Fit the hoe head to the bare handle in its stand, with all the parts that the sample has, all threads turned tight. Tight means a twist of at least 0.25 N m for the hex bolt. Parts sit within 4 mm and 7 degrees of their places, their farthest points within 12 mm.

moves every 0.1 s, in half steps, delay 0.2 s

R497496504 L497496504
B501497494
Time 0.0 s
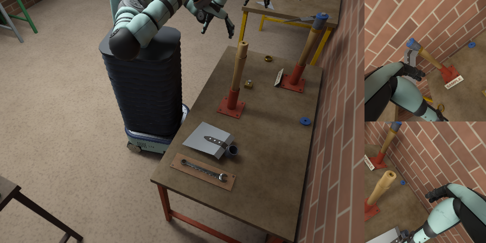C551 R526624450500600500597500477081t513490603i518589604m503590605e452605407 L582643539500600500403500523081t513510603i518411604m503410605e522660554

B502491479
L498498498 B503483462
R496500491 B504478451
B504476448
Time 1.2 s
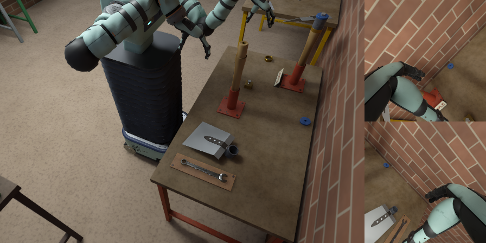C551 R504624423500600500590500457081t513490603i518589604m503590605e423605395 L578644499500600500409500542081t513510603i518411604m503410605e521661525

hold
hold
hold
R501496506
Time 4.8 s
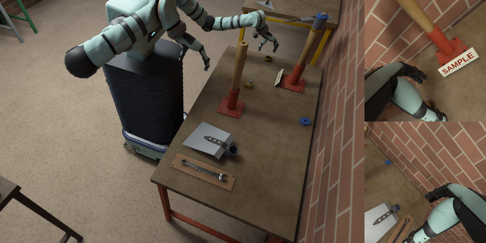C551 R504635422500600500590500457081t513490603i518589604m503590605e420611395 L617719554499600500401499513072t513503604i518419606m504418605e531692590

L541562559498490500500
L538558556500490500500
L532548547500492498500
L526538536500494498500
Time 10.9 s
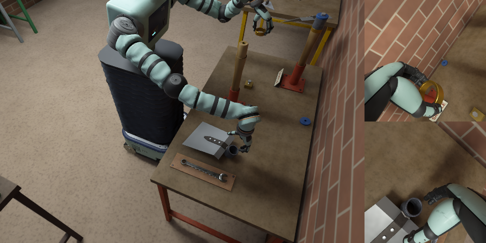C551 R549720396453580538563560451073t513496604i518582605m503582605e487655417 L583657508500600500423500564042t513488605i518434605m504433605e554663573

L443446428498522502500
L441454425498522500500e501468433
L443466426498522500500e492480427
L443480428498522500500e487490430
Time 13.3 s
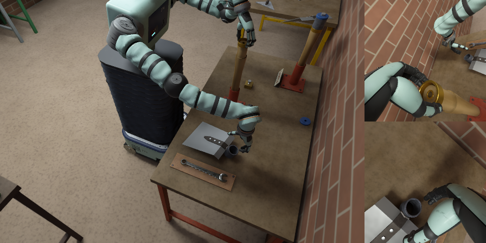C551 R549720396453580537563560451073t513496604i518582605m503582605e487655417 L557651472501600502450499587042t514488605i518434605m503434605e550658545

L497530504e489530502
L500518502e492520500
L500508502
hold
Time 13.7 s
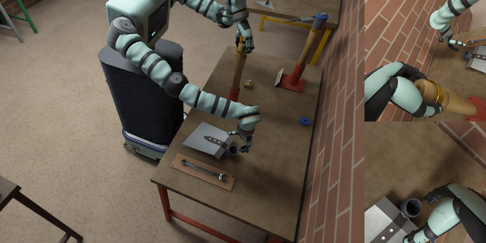C551 R549720396453580537563560451073t513496604i518582605m503582605e487655417 L558658472501600501450499587042t514488605i518434605m503434605e548663546

Lt500474494
hold
hold
hold
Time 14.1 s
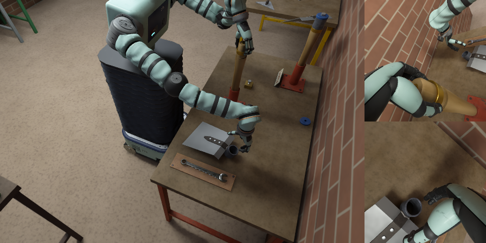C551 R549720396453580537563560451073t513496604i518582605m503582605e487655417 L557658472501600501450499587042t514488605i518434605m503434605e548664546

L499508504
L499516504
L500520502
L500518502
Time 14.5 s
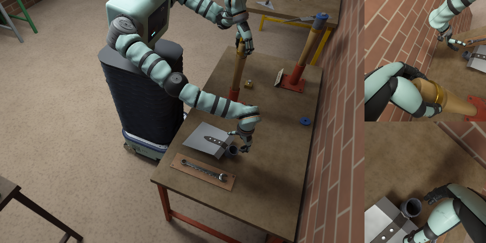C551 R549720396453580537563560451073t513496604i518582605m503582605e487655417 L557659472501600501450499587042t513488605i518434605m503434605e547665546

L500514502
L502510502
L500504502
L499500504
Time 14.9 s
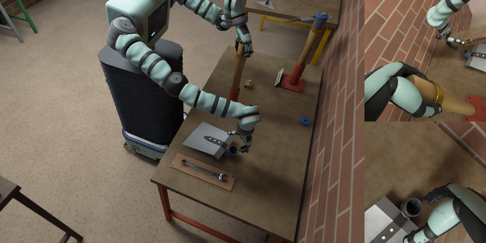C551 R549720396453580537563560451073t513496604i518582605m503582605e487655417 L558662472501600501450499587042t513488605i518434605m503434605e547667547

L499498504
hold
L500500502
hold
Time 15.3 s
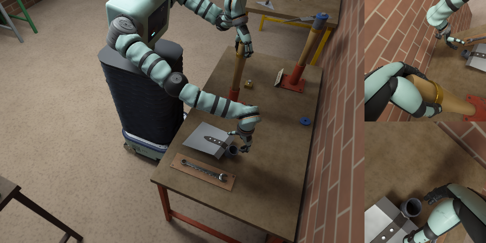C551 R549720396453580537563560451073t513496604i518582605m503582605e487655417 L558662472501600501450499587042t513488605i518434605m503434605e547667547

hold
hold
hold
hold
L500496502
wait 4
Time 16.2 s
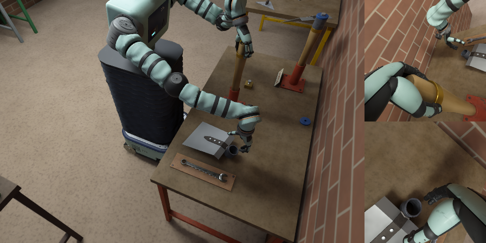C551 R549720396453580537563560451073t513496604i518582605m503582605e487655417 L558662472501600502450499587042t513488605i518434605m503434605e547667546

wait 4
Lt501487498i500508499m500505499
L497500504t500501500i500501500m500501500
Li500499500m500499500
Lt500501500i500498500m500498500
Lt500501500i500497500m500497500
Lt500502500i500497500m500497500
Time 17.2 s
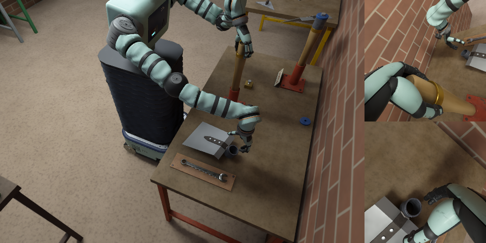C551 R549720396453580537563560451073t513496604i518582605m503582605e487655417 L558662472501600502450499587045t513491605i518433605m503433605e547667547

Lt500508500i500492500m500492500
Lt500511500i500487500m500488500
Lt500511500i500488500m500488500
hold
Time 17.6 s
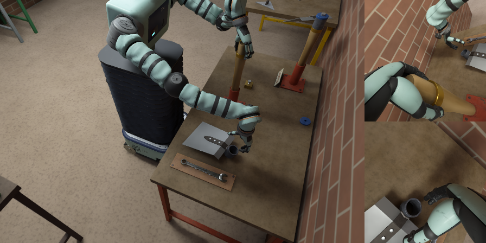C551 R549720396453580537563560451073t513496604i518582605m503582605e487655417 L558663472501600502450499587061t513498605i518424606m503424606e547667547

hold
hold
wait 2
L498488502
L499472504
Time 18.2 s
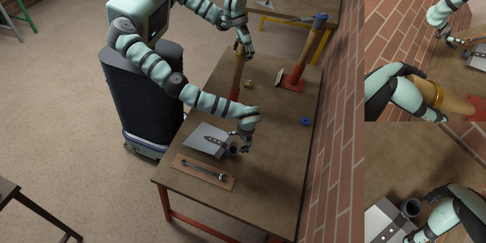C551 R549720396453580537563560451073t513496604i518582605m503582605e487655417 L558663472501600502450499587075t513505605i518417605m503417606e547667547

L512460512500504500500
L533456527500508500500
L553464543500512500500e514484521
L569478556500518502500e511500529
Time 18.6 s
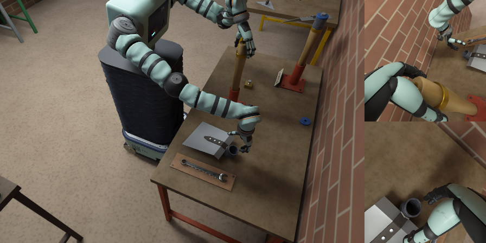C551 R549720396453580537563560451073t513496604i518582605m503582605e487655417 L560657473501600502452499588075t513505605i518417605m503417606e550661548

L571484567500522502500e512502535
L561482573500526500500e512496541
L548476579498530500500e516488546
L535470582498532500500e515484548
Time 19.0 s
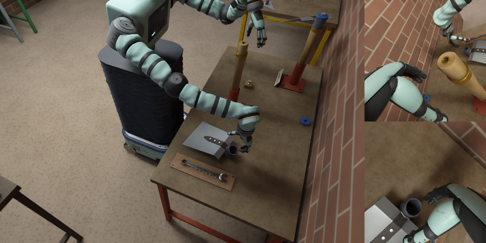C551 R550720396453580537563560451073t513496604i518582605m503582605e487655417 L575652486500600501466499594075t513505605i518417605m503417606e553660556

L523468580500532500500e515478548
L512468574500532500500e513474547
L508472565500528500500e512472545
L506474554500522500500e510470545
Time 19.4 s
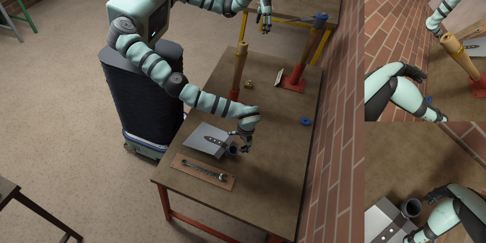C551 R549720396453580537563560451073t513496604i518582605m503582605e487655417 L582646503501600500490500600075t513505605i518417605m503417606e556656568

L502480541500518500500e507472536
L501486529500512500500e504482521
L501490516502506500500e503490507
hold
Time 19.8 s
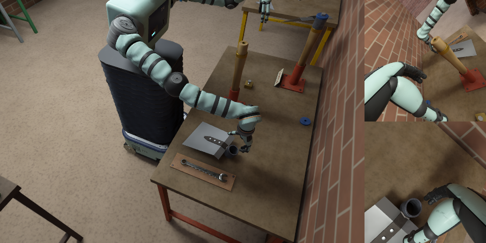C551 R550720396453580537563560451073t513496604i518582605m503582605e487655417 L583642514501600499507501600075t513505605i518417605m503417606e557650577

hold
hold
hold
hold
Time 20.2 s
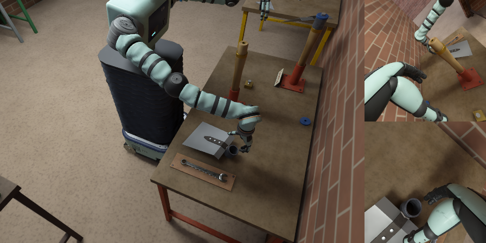C551 R550720396453580537563560451073t513496604i518582605m503582605e487655417 L584641515501600500508500600075t513505605i518417605m503417606e558650577

hold
L497498504
hold
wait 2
R495504503e508512510 L498504500500502502500e504488521
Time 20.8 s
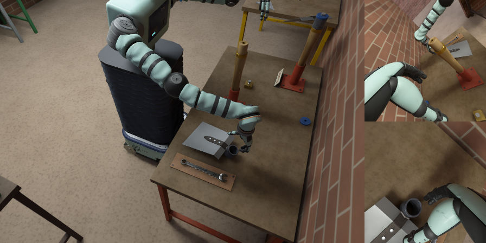C551 R550720396453580537563560451073t513496604i518582605m503582605e487655417 L584641516501600500508500600075t513505605i518417605m503417606e558650578

R495522503e506540503 L498520500e509470561
R493536503502500502500e499566494 L500536500e509468571
R496538501e494580487 L502540502e509480557
R498528500e492572486 L500528502e506486540
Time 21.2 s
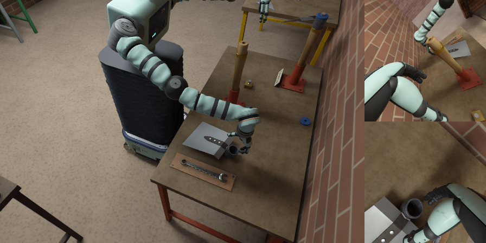C551 R549725396452580538563561451073t513496604i518582605m503582605e486663416 L583646515500600501509499600075t513505605i518417605m503417606e559645588

R498506500498500498500e495544495 L496506501e501480527
R496490501e501514504 L493492505e497480514
L491492504498500498500
hold
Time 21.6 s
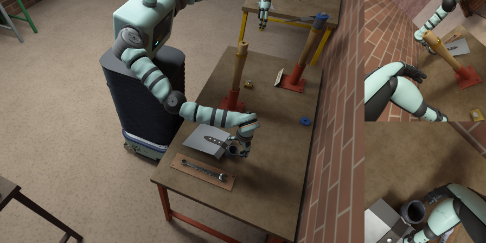C551 R550729395453580537563560451073t513496604i518582605m503582605e484675414 L584650516500600500509500600075t513505605i518417605m503417606e559641596

L500500500
hold
R502498498
R507496497
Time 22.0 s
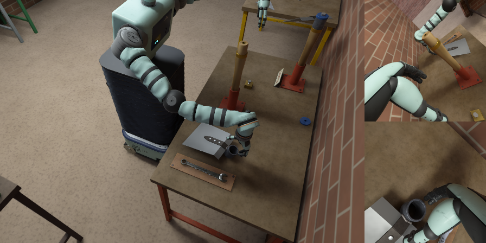C551 R549729396453580537563560451073t513496604i518582605m503582605e484674414 L584650516500600500509500600075t513505605i518417605m503417606e559641596

R509494498
R507494497498500500500
R503496496
hold
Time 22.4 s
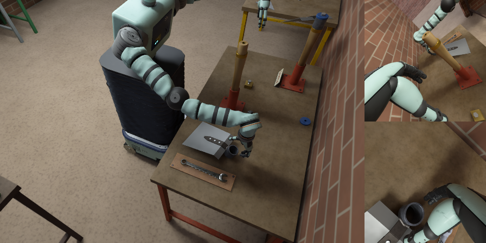C551 R552728395453580537563560450073t513496604i518582605m503582605e488671416 L583650516501600500509500600075t513505605i518417605m503417606e559641596

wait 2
R495496503
hold
R493494505
hold
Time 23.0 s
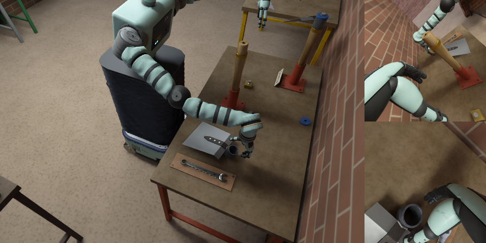C551 R552728394453580537563560450073t513496604i518582605m503582605e489671417 L583650516500600500509500600075t513505605i518417605m503417606e559641596

R493494503
R495494503
hold
Rt500501500
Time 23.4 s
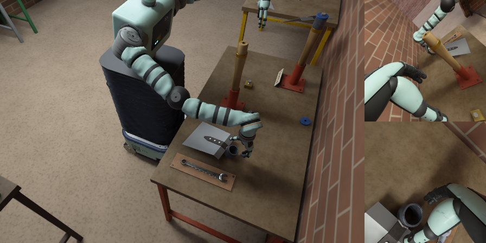C551 R552728395453580537563560450073t513496604i518582605m503582605e488672416 L583650516500600500509500600075t513505605i518417605m503417606e559641596

R493504503t500505500i500495500m500495500
R491518506
R488528508500500498500t500505500i500496500m500495500
R486536508t500505500i500496500m500495500
R486534509t500505500i500495500m500495500
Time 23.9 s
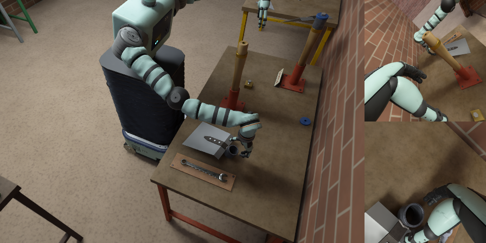C551 R551731395453580537563559450065t513501604i518578605m504578605e487674416 L583650516500600500509500600075t513505605i518417605m503417606e559641596

R488532510t500505500m500495500
R490524508t500505500i500496500m500495500
R491516506t500505500i500495500m500495500
R493506505t500504500m500495500
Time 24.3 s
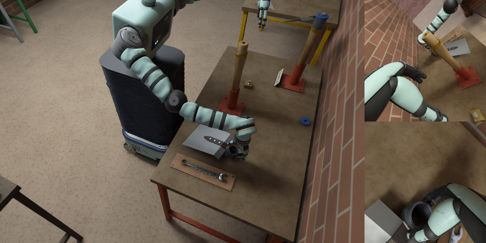C551 R549739397454581537563559450054t513506604i518573605m504572605e485678417 L583650516500600500509500600075t513505605i518417605m503417606e559641596

Rt500504500i500495500m499500500
Rt500509500i500495500m500497500
Rt501525495i500485498m500492498
Rt503539488i499476494m501486496
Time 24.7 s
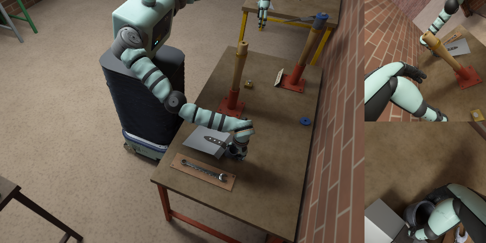C551 R549741397454581537563559450048t513509605i518569605m503570605e485679417 L583650516500600500509500600075t513505605i518417605m503417606e559641596

Rt503540486i499474493m501485496
Rt503541485i499472492m501483496
hold
hold
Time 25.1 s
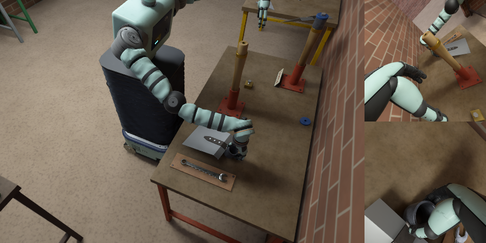C551 R549741397454581536564558450043t514512605i518568605m503568605e485679417 L583650516500600500509500600075t513505605i518417605m503417606e559641596

hold
R496478501
R495458503
R496432509
R497412516502498500500
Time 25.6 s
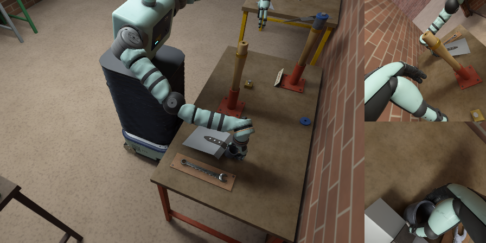C551 R549738397454581536564558450044t514513605i518569605m503570605e482679415 L584650515500600500509500600075t513505605i518417605m503417606e559641596

R499404524502496500500
R504394531502496500500t502539485m501479494
R505402538500496500500t503536484i499471492m501479495
R502428543500494498500t502514493i500486495m500488498
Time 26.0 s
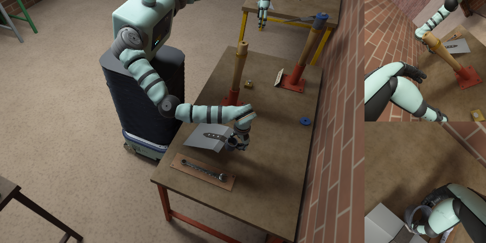C551 R549722401456583534566556450009t514535600i517553602m504561604e479678412 L583650516501600500509500600075t513505605i518417605m503417606e559641596

R500434541500494498500t498480509i501510504m499507504
R501454525500496498500t499485509i500505504m499505505
Rt499489507i500503503m500501504
R498496502t500499502i500498501m500497501
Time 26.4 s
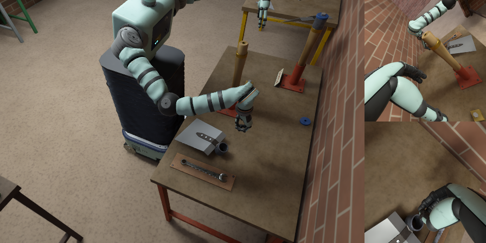C551 R550705409457585531570553452008t513533602i518553604m503554604e480672409 L584650516500600500509500600075t513505605i518417605m503417606e559641596

R498496502500500500500t500504501i500495500m500495500
Rt500505500i500494500m500494500
Rt500505500i500494500
R496498499t500501500i500497500m500499500
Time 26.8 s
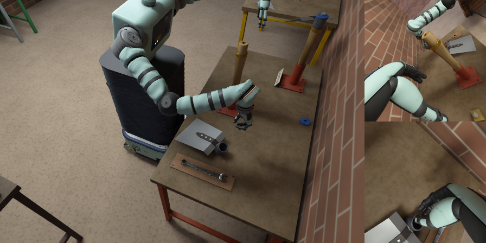C551 R550705410456584531570554452003t513533605i518549606m503549606e480672409 L583650516500600500509500600075t513505605i518417605m503417606e559641596

R493506495500502500500t500491500i500506500m500507500
R490518490500504500500t500484500i500513500m500513500
R483532482500506500500t500481500i500517500m500515500
R478544475502508502500t500480500i500518500m500517500
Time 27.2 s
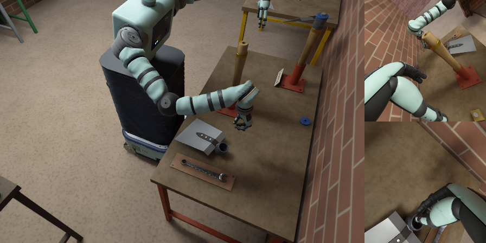C551 R549708408457584532569554451012t513528605i518552606m503553606e479674409 L583650516500600500509500600075t513505605i518417605m503417606e559641596

R475554471502508502500t500481500i500518500m500518500
R474556468502508502500t500481500i500518500m500519500
R477548473500508502500t500486499i500513499
R480540478500508502500m500508499
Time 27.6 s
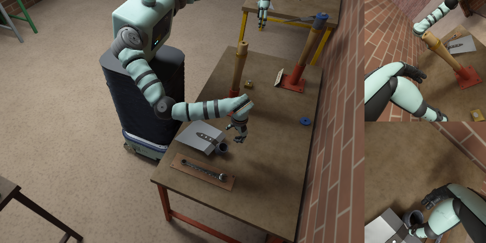C551 R544720402457583536565556448057t513505605i518575606m503574606e474678408 L583650516500600500509500600075t513505605i518417605m503417606e559641596

R485530485
R490520490500504500500
R493508495
hold
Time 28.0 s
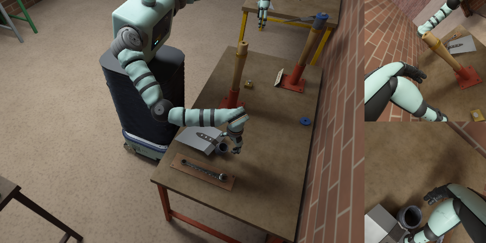C551 R542727398458582538562557445073t513497604i518582605m503582605e472681408 L583650516500600500509500600075t513505605i518417605m503417606e559641596

hold
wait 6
R498498502
hold
hold
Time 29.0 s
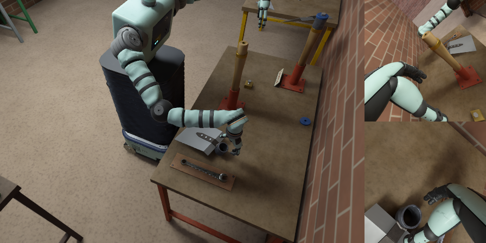C551 R541728398458583538562556445073t513497604i518582605m503582605e472681408 L583650516500600500509500600075t513505605i518417605m503417606e559641596

hold
hold
R498496500
hold
R500496500
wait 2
R493506505t500503500i500497500m500498500
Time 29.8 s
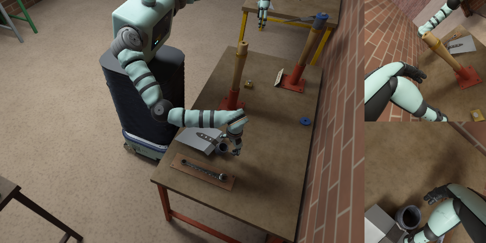C551 R542728397458583538562556445073t513497604i518582605m503582605e472681409 L583650516500600500509500600075t513505605i518417605m503417606e559641596

R491516506t500507500i500494500m500494500
R490522508i500494500
R488526510t500506500i500494500m500494500
R488528510t500506500i500494500m500495500
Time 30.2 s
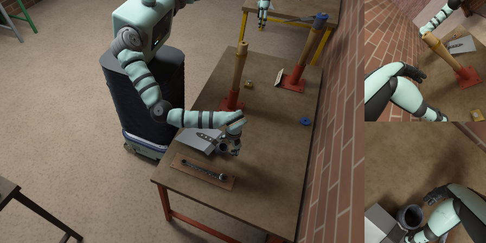C551 R540731399458583538562556445063t513502604i518577605m503578605e471683409 L583650516500600500509500600075t513505605i518417605m503417606e559641596

R490528508t500506500i500494500m500495500
R490524508t500506500i500494500m500495500
R491518506t500505500i500494500m500495500
R493512505t500505500i500499500m500495500
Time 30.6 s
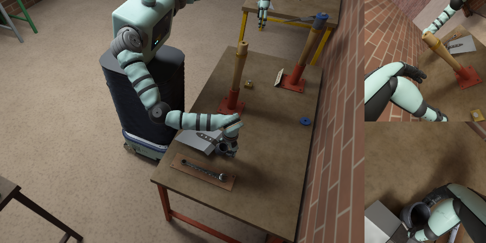C551 R539738400458582538562557445051t513508604i518570605m503573605e469686410 L583650516500600500509500600075t513505605i518417605m503417606e559641596

R495508505t499500500m500495500
R495504503t500507500i499495500m500498500
Rt501523496i499484498m500493499
Rt503538489i499475495m500489498
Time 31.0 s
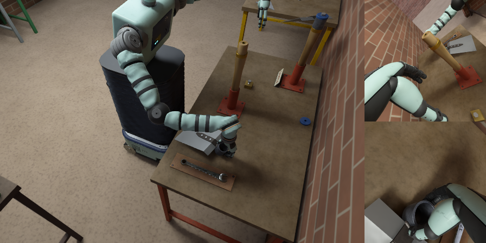C551 R538741401458583538562556445047t513509604i518569605m503569605e468688410 L583650516500600500509500600075t513505605i518417605m503417606e559641596

Rt504541486i499473493m500487497
Rt503542484i499472492m501485496
R498498500500500500500
Ri500472492
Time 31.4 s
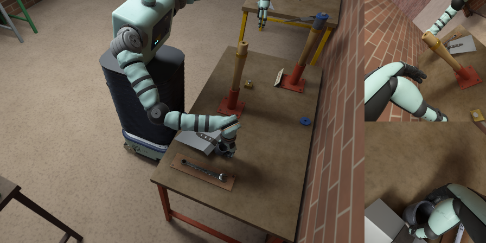C551 R538741401458583537562556445043t513512604i517567605m503568605e468688410 L583650516500600500509500600075t513505605i518417605m503417606e559641596

hold
R498496500
R498490500
R498482500
R500470502
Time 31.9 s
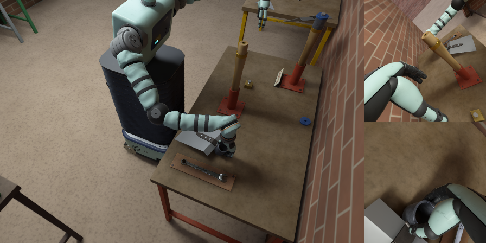C551 R538741401459583537562555444043t514512604i519567605m503568605e467688410 L583650516500600500509500600075t513505605i518417605m503417606e559641596

R500458502
R498452502
R498446500
R500452500t502540485i498470492m500482496
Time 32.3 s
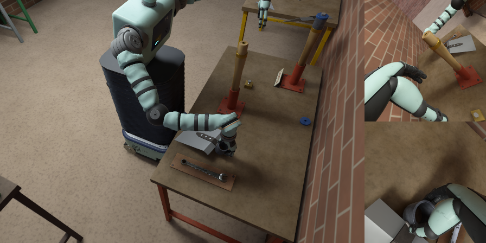C551 R538736401459584536562554444043t514513604i519568605m503570605e466686408 L584650515500600500509500600075t513505605i518417605m503417606e559641596

R500464500
R500478500
R500486502
hold
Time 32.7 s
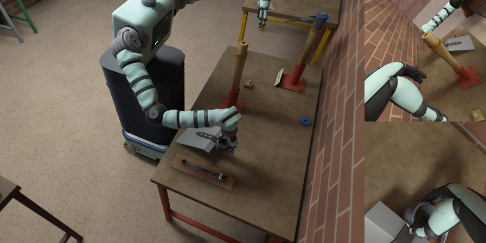C551 R538728401460584536563554444045t514512605i518569605m502571605e466684407 L584650516500600500509500600075t513505605i518417605m503417606e559641596

R495504503t503525487i499477492m501482496
R495506503t503513494m501490498
Rt499483509i500507504m500505504
Rt500487508i499504503m500503504
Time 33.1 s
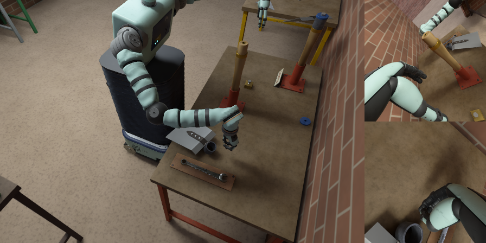C551 R538728401459583537562556445000t513544596i518547602m503549601e467683407 L583650516501600500509500600075t513505605i518417605m503417606e559641596

Rt500490506i499502502m500501503
Rt500500502i500498501m500497501
Rt500503501i500497501m500496501
Rt500504500i500496500m500495500
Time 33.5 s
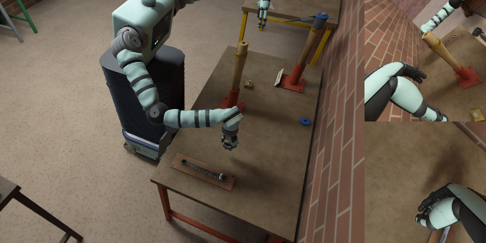C551 R538728401458583537562556445006t513532604i518550605m504551605e467683407 L583650516500600500509500600075t513505605i518417605m503417606e559641596

Rt500504500i500494500m500495500
Ri500494500m500494500
Rt501511496i499492497m500496498
Rt503526487i498482491m500491495
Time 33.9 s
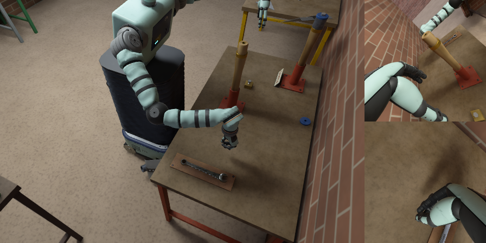C551 R538728401458583537562556445000t513536605i518546606m504545605e467683407 L583650516500600500509500600075t513505605i518417605m503417606e559641596

Rt503526487i498483491m500492495
Rt503517493i499488495m501495498
R500494502500500498500t503509496i499493497m501498499
R500486508505500495500t501492502i501507503m500509503
